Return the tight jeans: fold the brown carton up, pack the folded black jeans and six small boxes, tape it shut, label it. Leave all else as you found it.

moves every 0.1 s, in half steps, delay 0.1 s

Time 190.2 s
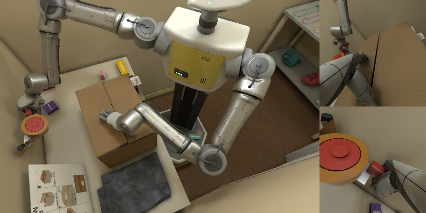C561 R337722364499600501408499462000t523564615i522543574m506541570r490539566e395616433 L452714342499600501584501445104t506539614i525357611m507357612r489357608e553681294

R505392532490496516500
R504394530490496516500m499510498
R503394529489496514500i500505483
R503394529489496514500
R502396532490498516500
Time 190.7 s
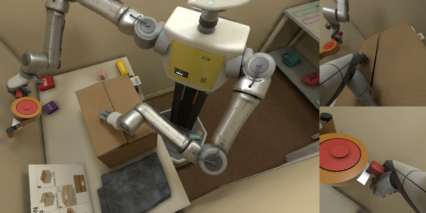C561 R336694372483598493411481459000t522564615i522543574m506541570r490539565e404607454 L453714342499600501584501445104t506539615i524358611m507357612r489357608e553681294

R504396530490498516500e539492561
R504396530490496516500i500505483
R504396530490496516500
R504396530490496516500 Lt500499501m500500501
R503418523492498512500
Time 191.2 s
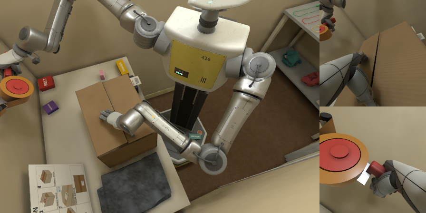C561 R336667379467593485416464459000t522564615i522543573m506541570r489539565e416604471 L453714342499600501584501445104t506539615i524358611m507357612r489357608e553681294

R503458513494498505500
hold
hold
Lm500501501
Rm499511499 L502504499
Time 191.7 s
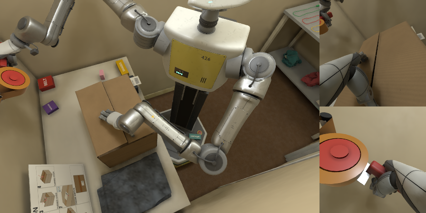C561 R335660381463591482419459459000t522564615i522542573m506541570r489539565e420604475 L452714342499600501584501445104t506539614i524358611m507357612r489357608e553681294

L500504497m500502501 B499501499
L501504494 B498502498
Rr499506488 L499504493499498498500i501500500 B498503496
L498504488m500502502 B497503495
Ri501505483 L496504485500498500500 B495504494
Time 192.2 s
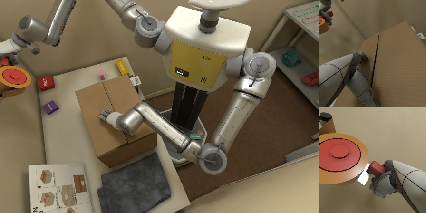C561 R336660384463591482418459459000t522564615i522542573m506541570r489539565e422604477 L452714342500600500584501445104t506539614i525358611m507357612r489357608e553680294

L495504484500498500500 B494505493
L495504481499496498500m500502502 B494506492
Rm500511499 L494504479499496498500 B494507491
R504496499497500497500i500505483 L491504476500496500500 B493508489
L491504474500496500500i499500500m500503501 B492509488
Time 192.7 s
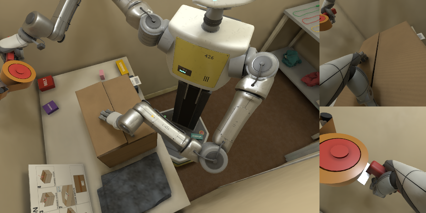C561 R340660392462591483417459462000t522564615i522542573m506541570r490538565e427604482 L452714342499600501584501445104t506540614i525358611m507357612r489357608e553680295

R504494502 L492504471499494498500 B491509488
L490504469 B490509487
L489504468497494500500m499503502 B490510486
L489504468497494500500 B490511486
L488504466500494500500i500500501 B489511485
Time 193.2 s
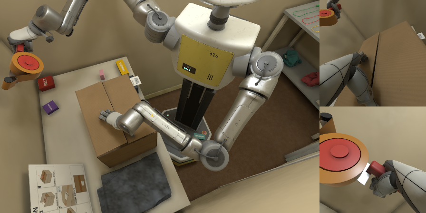C561 R346660405462591485415459466000t522564615i522542573m506541570r490538565e438603490 L452714342499600500584501445104t506539614i525358611m507357612r489357608e554678296

Rr498506489 L488504463500494500500 B489511484
L487504462499492498500 B489512484
L485504463499492498500m499503502 B488513483
Rr499506489 L486504460500494500500 B488513483
L487502462500494500500 B488512483
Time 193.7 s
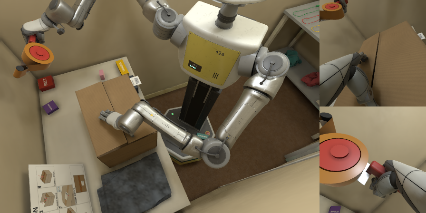C561 R354660420461591488413459471000t522564615i522542573m506541570r489538565e451603499 L452715342499600501584501445104t506540614i525357612m507357612r489357608e555676298

L486504460499492498500i501501500 B488512483
L486504460497492500500m499503502 B488512483
L487502462497494500500 B488512483
Rm499511499 L487502462500494500500 B488512484
L485504463500494500500t500498502 B489512484
